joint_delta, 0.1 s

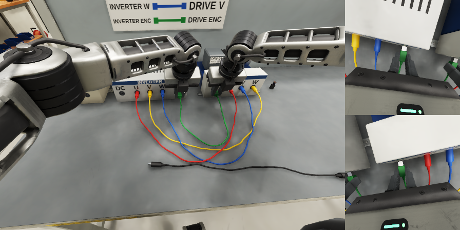R joints 104 53 -112 101 -101 66 -123, 526 -268 53, 35 -4 -94, -11 -99 0, 16. L joints 91 -13 -97 53 -103 76 -118, 543 -125 52, 34 -4 -94, -11 -99 0, 16. Torso joints 373. Base. Head -11 46. Camera 119 -15 387, 68 -13 -72, -19 -98 0

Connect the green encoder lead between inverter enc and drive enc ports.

R497494502486504497492484 L498491501476502498485484 B500500500
